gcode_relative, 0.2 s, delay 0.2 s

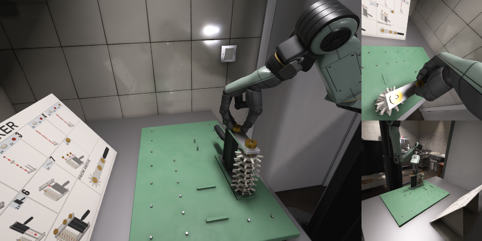R 482 70 190, 0 0 -100, 70 -71 0, 18, tips 19 37 148, 30 73 150, 9 75 150, -14 51 68. Base. Camera 631 481 422, 2 -89 -46, -100 0 -4

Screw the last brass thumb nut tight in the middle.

G91 G1 X0.3 Y0.7 Z-0.7 A0.0 B0.0 C0.0 S17.9
M100 (thumb) -0.3 -9.9 1.3
M100 (index) 0.6 3.9 1.1
M100 (middle) 0.3 5.8 2.0
